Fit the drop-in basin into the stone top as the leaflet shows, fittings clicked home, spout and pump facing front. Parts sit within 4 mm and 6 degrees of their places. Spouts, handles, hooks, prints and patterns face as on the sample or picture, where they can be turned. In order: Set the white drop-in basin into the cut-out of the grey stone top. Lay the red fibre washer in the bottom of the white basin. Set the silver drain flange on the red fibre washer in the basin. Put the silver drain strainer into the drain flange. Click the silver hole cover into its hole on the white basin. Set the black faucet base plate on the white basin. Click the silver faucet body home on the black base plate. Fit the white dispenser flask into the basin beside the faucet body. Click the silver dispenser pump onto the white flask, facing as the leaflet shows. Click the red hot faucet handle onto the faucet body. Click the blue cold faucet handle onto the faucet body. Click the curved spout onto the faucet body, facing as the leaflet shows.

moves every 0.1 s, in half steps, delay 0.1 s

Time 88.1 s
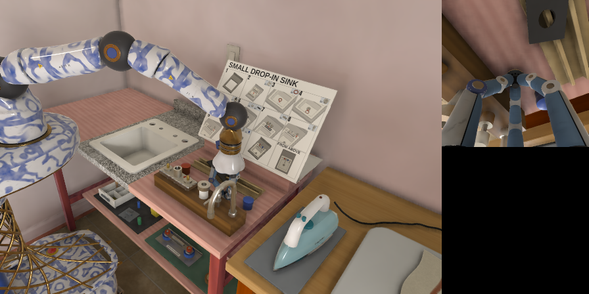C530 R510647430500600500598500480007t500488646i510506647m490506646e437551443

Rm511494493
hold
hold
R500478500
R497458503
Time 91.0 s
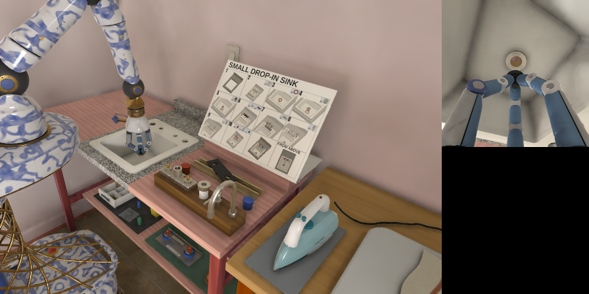C530 R429659504503600501569497572006t500489646i509505646m490505646e408521489

R500528500500498500500
R500508497i489493493
hold
hold
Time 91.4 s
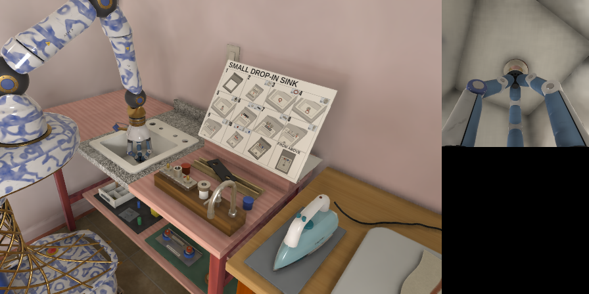C530 R428668505500600500567500575006t500489646i510505646m490505646e411527492

R500500500
R502504501
R502508501503500500500
R502510501
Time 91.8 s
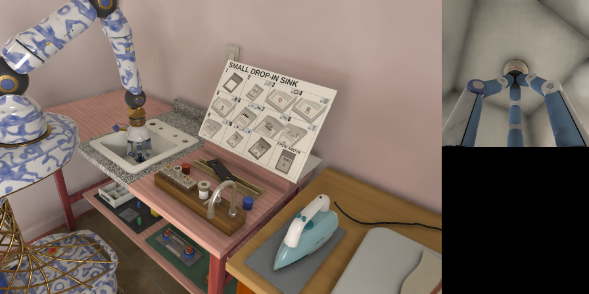C530 R428669505500600500567500575006t500489646i510505646m490505646e411527492

R500510500
R499508502
R499508502
R500510500
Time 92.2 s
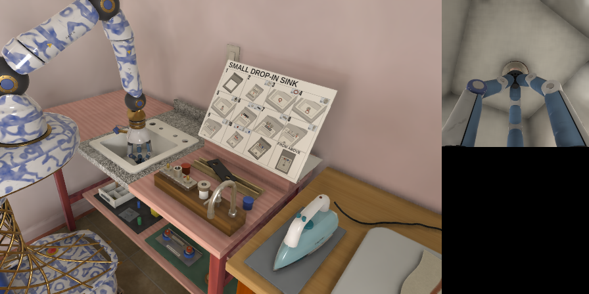C530 R428671505500600501567499575006t500489646i510505646m490505646e413529492

R500512500
R500510500
R500510500
R500508500
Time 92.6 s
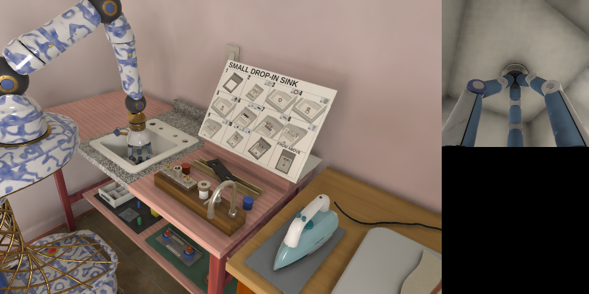C530 R428673505500600501567499575006t500489646i510505646m490505646e414531493

R500504500
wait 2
Rt500504498i494496497m506497497
Rt500499500i499500500m501500500
Ri501500500m499500500
Rt500499500i501501500m499501500
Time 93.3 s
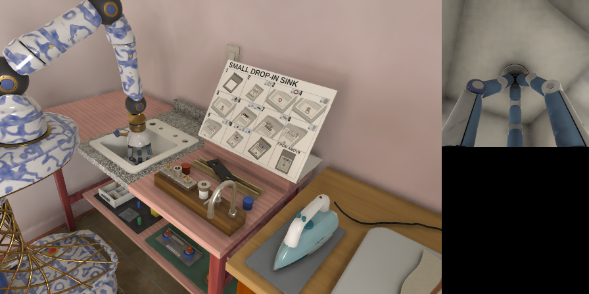C530 R428674505500600501567499575007t500488646i510505646m490505646e414532493

Rt500498500i502501500m498501500
Rt500497500i502501500m498502500
Rt500495500i505503500m495503500
hold
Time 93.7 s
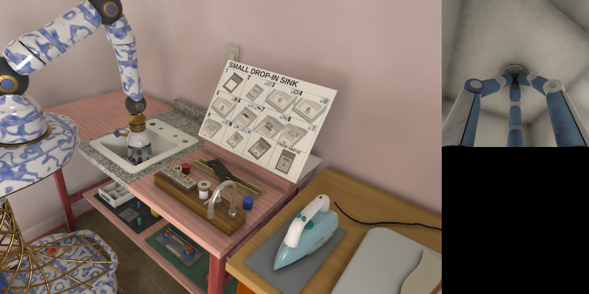C530 R428674505500600501567499575012t500485646i512506647m488507646e414532493

hold
hold
hold
hold
R500474500t500494500i505503500m495503500
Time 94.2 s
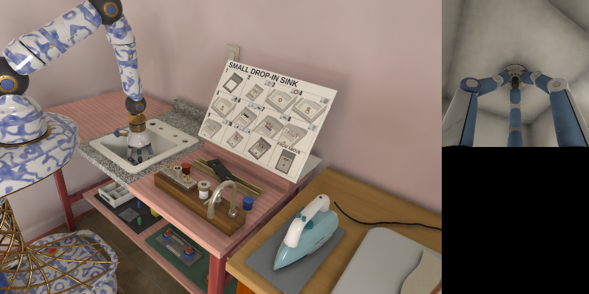C530 R428674505500600501567499575021t500481646i516509647m484509646e414532493

R500446500500496500500t500488500i510506500m490506500
R493422502504490495500t500488500i510506500m490506500
R483408504506484490500
R468404510510478485500
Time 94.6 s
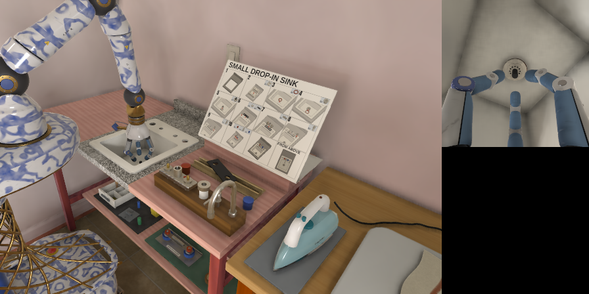C530 R428667505501600501565498576036t500473646i523513647m478513646e410523490

R452408517511474484500
R438420523513470485500
R433436527512470486500
R456464518508480491500
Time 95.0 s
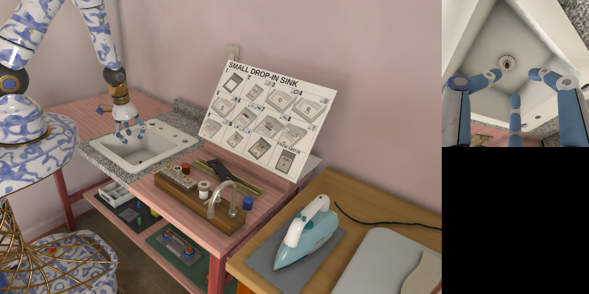C530 R418645509512599512548484586047t500468646i527515647m473516646e392506483

R484488507
hold
hold
hold
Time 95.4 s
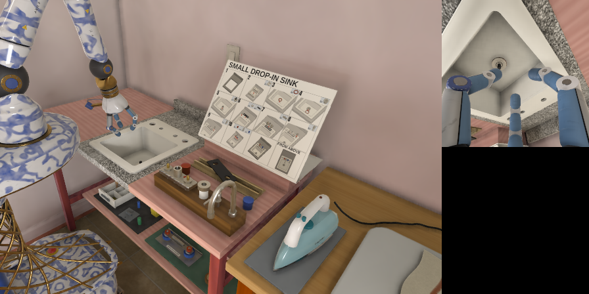C530 R412640511515597517539479590047t500468646i527515647m473516646e385502481

hold
Re497502492
R500498500e490504487
Re487506481
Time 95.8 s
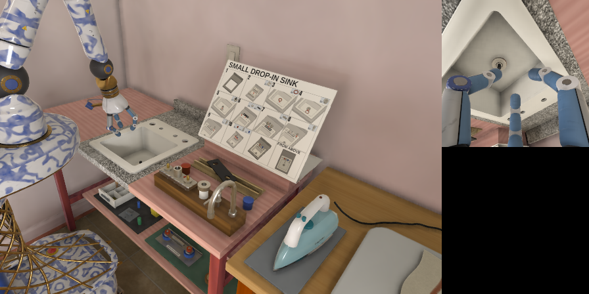C530 R412640511515597517539479590047t500468646i527515647m473516646e385502481

Re484508479
Re481512476
Re479514472
Re476518469
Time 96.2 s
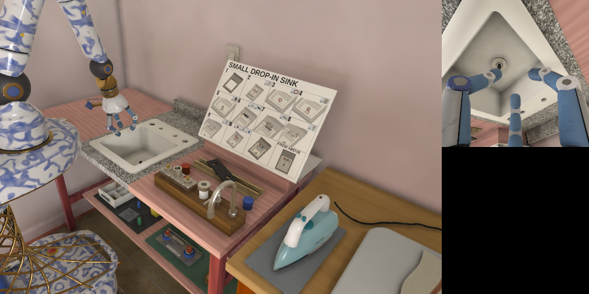C530 R412640511515597517539479590047t500468646i527515647m473516646e382504476

Re473520467
Re472524465
Re470526467
Re470528467
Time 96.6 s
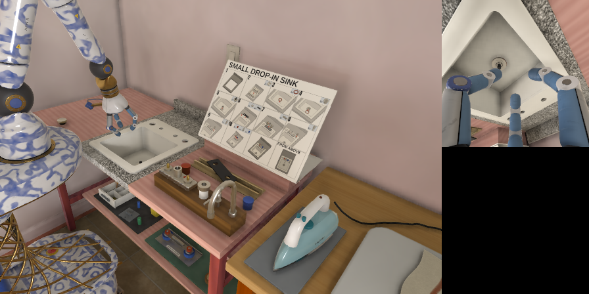C530 R412640511515597517539479589047t500468646i527515647m473516646e376509469

Re471530470
Re471530470
Re471532472
Re472534474
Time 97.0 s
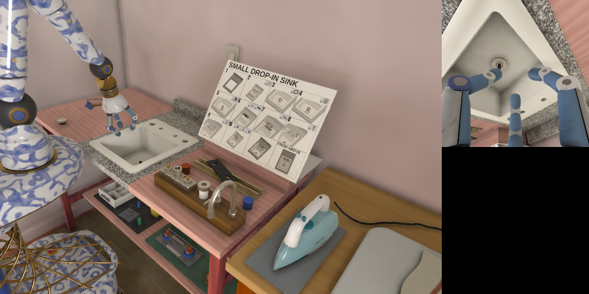C530 R412640511515597517539479589047t500468646i527515647m473516646e370515463

Re474536475
Re475536476
R502502501e476536479
Re479532482
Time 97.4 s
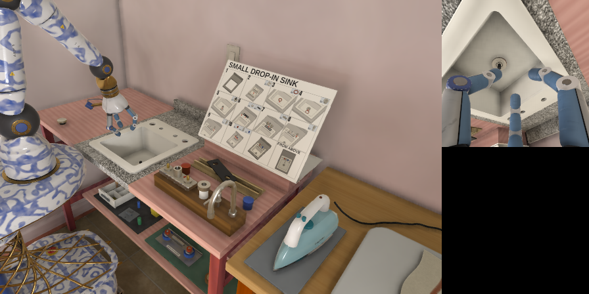C530 R412640511515597517539479589047t500468646i527515647m473516646e364522457

Re483526486
Re489520488
Re492518491
hold
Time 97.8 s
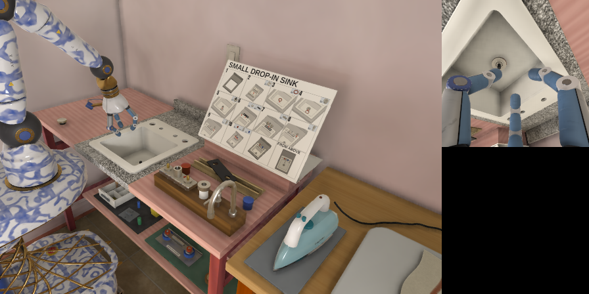C530 R412640511515597517539479590047t500468646i527515647m473516646e360528454

R501502498
hold
hold
hold
R461486514504486495500
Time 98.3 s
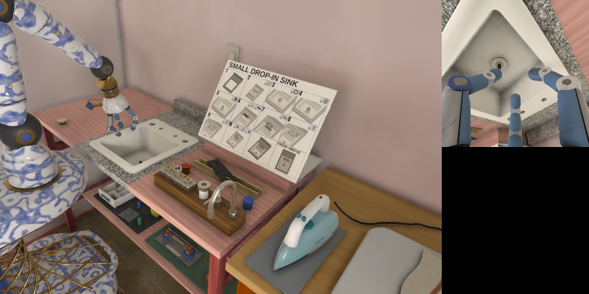C530 R412640511515597517539479590047t500468646i527515647m473516646e360530453

R424472530509472492500e447506454
R406472536509464492500
R408482537505462497500
R405488540502462501500
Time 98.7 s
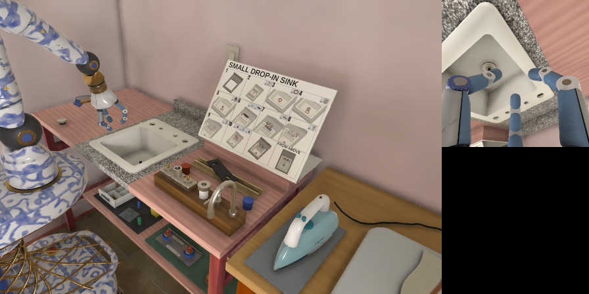C530 R402636515516596523526474593047t500468646i527515647m473516646e351530446

R405494540497462503500
R405498540493462505500
R405500540489462507500
R405500543485464505500
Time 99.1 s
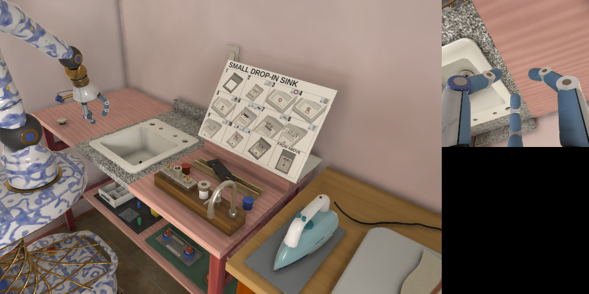C530 R379634525509596525496475597047t500468646i527515647m473516646e350531444

R405502543480466504500
R403506543479468503500
R401508545479470503500
R405512543480474502500
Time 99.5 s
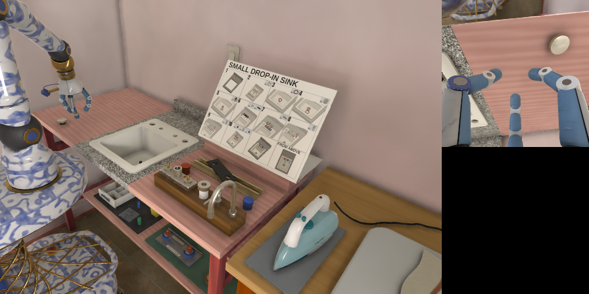C530 R358635533502599513472488595047t500468646i527515647m473516646e355530455

R412516538483478501500
R435526526489486501500
R463534516496492502500
R484524507
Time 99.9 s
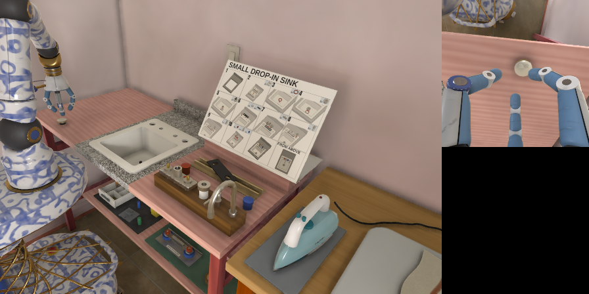C530 R340639540501600500458500591047t500468646i527515647m473516646e359534473

hold
R500500500500500500500
hold
hold
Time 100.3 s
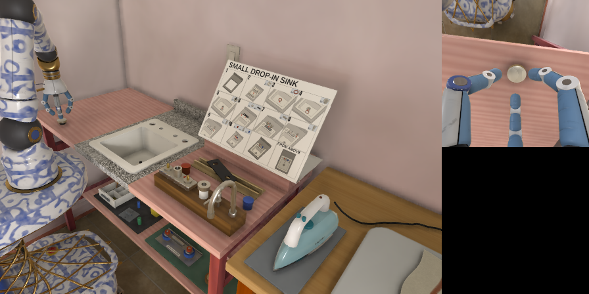C530 R338642541500600500456500590047t500468646i527515647m473516646e360535477

R499518502
R496536502
R497540500
R498532499
